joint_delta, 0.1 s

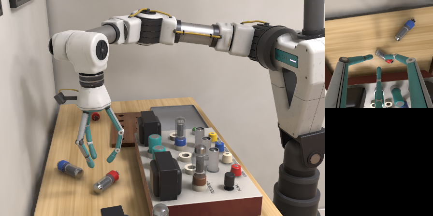R joints 106 15 -98 67 -80 89 2, 625 23 100, -1 0 -100, -66 -75 1, 42, tips 0 -28 200, 23 13 200, -24 14 200. Torso joints 268. Base. Camera 679 944 570, -22 -91 -34, -97 24 -1

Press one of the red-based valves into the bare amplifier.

R473481489458484476496499t500501500i500500500m500500500 B500500500
